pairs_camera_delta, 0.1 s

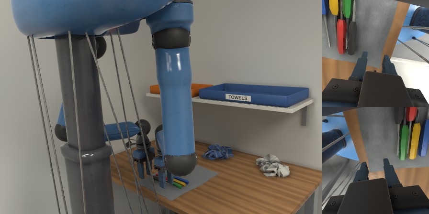R 25 325 1216, 5 98 21, 70 -18 69, 37. L -72 310 1315, 5 98 20, -70 18 -69, 37. Camera 623, -5 -98 -20

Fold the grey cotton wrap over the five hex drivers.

R: position x=+1 y=+18 z=+4 | L: position x=+1 y=+18 z=+4
